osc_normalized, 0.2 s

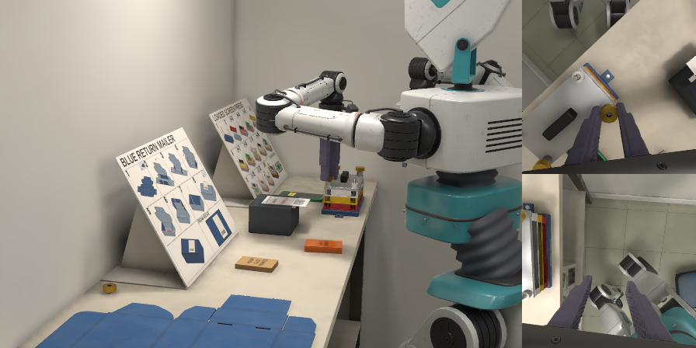R 291 -110 148, 0 0 -100, -82 -58 0, 54. L 438 81 108, 0 0 -100, -12 99 0, 25. Base. Camera -1026 1425 561, 78 -59 -22, -60 -80 1

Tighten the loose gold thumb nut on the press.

[0.000, 0.000, 0.000, 0.000, 0.000, 0.000, 0.15, 0.000, 0.000, 0.000, 0.001, 0.001, -0.668, 0.75, 0.000, 0.000, 0.000]
